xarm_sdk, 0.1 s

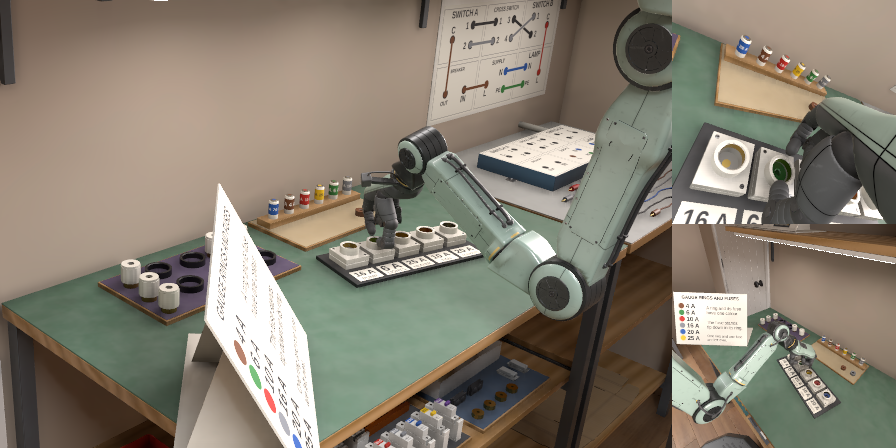R 560 -137 42, 0 0 -100, 73 -68 0, 23, tips 22 27 129, 23 85 130, 8 54 81, -13 50 73. Base. Camera -130 1282 723, 45 -81 -38, -86 -51 8
arm.set_servo_cartesian([559.7, -136.7, 42.2, -179.9, -0.1, 47.0])
arm.set_gripper_position(168)
arm.move_thumb(22.1, 27.2, 129.1)
arm.move_index(22.7, 84.6, 129.8)
arm.move_middle(8.4, 53.6, 81.0)
arm.move_ring(-13.3, 49.7, 72.5)
base.move(0.0, 0.0, 0.0)

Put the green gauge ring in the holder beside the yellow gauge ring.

arm.set_servo_cartesian([559.8, -136.7, 42.1, -180.0, 0.0, 47.0])
arm.set_gripper_position(167)
arm.move_thumb(22.1, 28.2, 129.1)
arm.move_index(22.7, 83.6, 130.8)
arm.move_middle(8.4, 53.6, 87.0)
arm.move_ring(-13.2, 48.7, 78.5)
